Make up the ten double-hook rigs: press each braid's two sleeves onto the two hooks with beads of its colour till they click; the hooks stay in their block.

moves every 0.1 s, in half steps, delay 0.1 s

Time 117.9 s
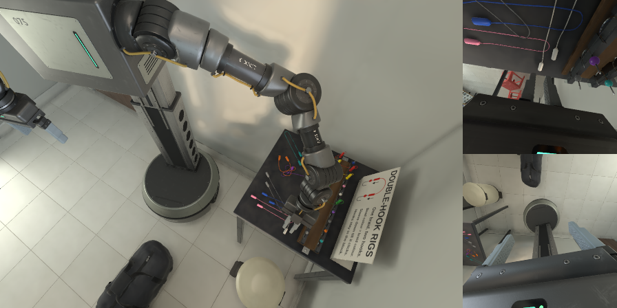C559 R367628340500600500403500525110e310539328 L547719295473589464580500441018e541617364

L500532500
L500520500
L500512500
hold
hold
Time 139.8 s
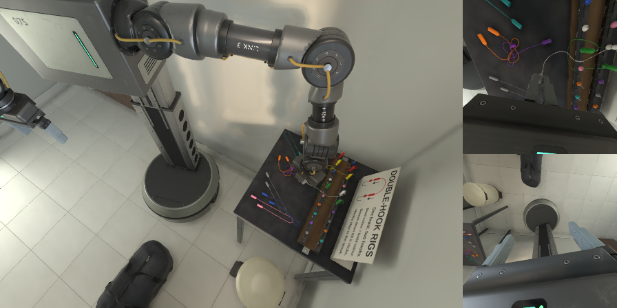C559 R367628340500600500403500525110e310539328 L565707340509599507561500421008e548580356

L520482513515530474500
L520484513515532474500
L520486513512532474500
L520488513512532474500
L523490513510530473500
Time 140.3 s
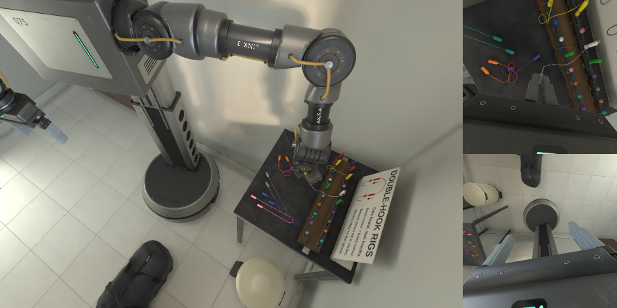C559 R367628340500600500403500525110e310539328 L570703343532594513538500408008e548579355

L526492512509532472500
L526492512507532471500
L527494510505532470500
L527496510504532469500
L527496510501532469500
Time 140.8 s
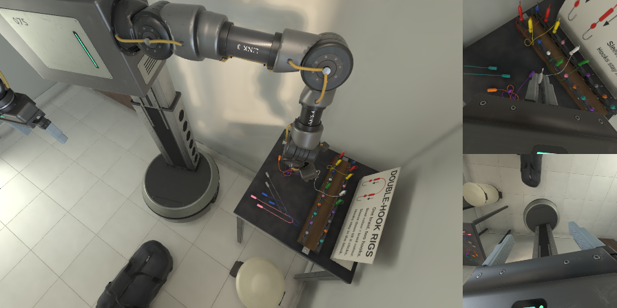C559 R367628340500600500403500525110e310539328 L576701345556583507512500401008e548582355

L526498508500532471500
L527500506498532470500
L528502504498532470500
L528502504495532471500
L531502501494532472500
